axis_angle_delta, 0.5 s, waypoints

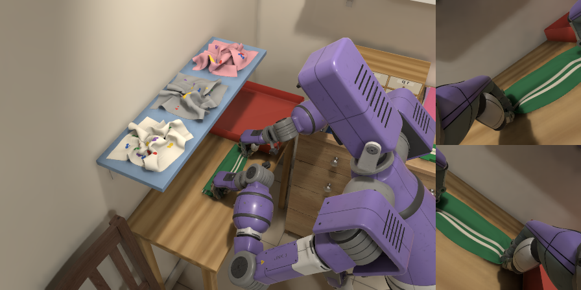R 526 -197 18, 18 0 -98, 98 0 18, 0, tips 14 42 125, 22 48 125, 4 50 126, -13 47 122. L 525 -3 16, 17 0 -99, -99 0 -17, 0, tips 17 -47 121, 20 -58 125, 4 -54 124, -12 -52 122. Base. Camera 117 732 1168, 34 -59 -73, -89 -46 -4

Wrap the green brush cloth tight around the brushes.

right position: -0.7 0.0 0.2; rotation: -0.01 1.00 0.00 5.6; gripper: 0.6; thumb: 0.2 -0.7 0.0; index: -0.1 1.2 0.0; middle: 0.0 0.8 0.0; ring: 0.0 1.2 0.0
left position: -0.7 0.0 0.2; rotation: 0.00 1.00 0.00 5.5; gripper: 1.9; thumb: -0.2 1.9 0.4; index: 0.0 -0.7 0.1; middle: 0.0 -1.0 0.2; ring: 0.0 -1.3 0.0
base: 0.0 0.0 0.0
